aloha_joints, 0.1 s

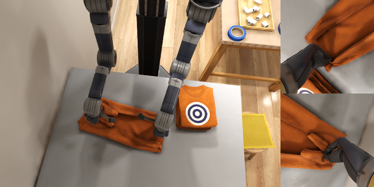R joints -5 24 4 77 -12 -105 22, 432 -211 820, -62 9 -78, 68 -43 -59, 0, tips 16 39 125, 22 52 126, 7 50 125, -12 47 122, -27 49 110. L joints -15 30 3 68 -2 -101 4, 449 107 814, -64 10 -76, -75 11 65, 0, tips 13 -51 123, 23 -50 126, 4 -50 126, -13 -47 122, -28 -49 109. Torso joints 639. Base. Camera 739 56 1890, -38 -6 -92, -13 99 -1
[-0.262, 0.519, 0.059, 1.180, -0.031, -1.755, 0.064, 0.00, 0.013, -0.051, 0.123, 0.023, -0.050, 0.126, 0.004, -0.050, 0.126, -0.013, -0.047, 0.122, -0.028, -0.049, 0.109, -0.087, 0.416, 0.067, 1.346, -0.217, -1.840, 0.384, 0.00, 0.016, 0.039, 0.125, 0.022, 0.052, 0.126, 0.007, 0.050, 0.125, -0.012, 0.047, 0.122, -0.027, 0.049, 0.110, 0.639, 0.000, 0.000, 0.000]

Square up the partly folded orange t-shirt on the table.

[-0.257, 0.568, 0.059, 1.106, -0.032, -1.759, 0.061, 0.00, 0.021, -0.089, 0.098, 0.017, -0.023, 0.111, 0.005, -0.036, 0.118, -0.013, -0.047, 0.122, -0.028, -0.049, 0.109, -0.082, 0.450, 0.067, 1.306, -0.221, -1.843, 0.380, 0.00, 0.021, 0.088, 0.096, 0.018, 0.023, 0.111, 0.005, 0.038, 0.118, -0.012, 0.048, 0.122, -0.027, 0.049, 0.109, 0.639, 0.000, 0.000, 0.000]
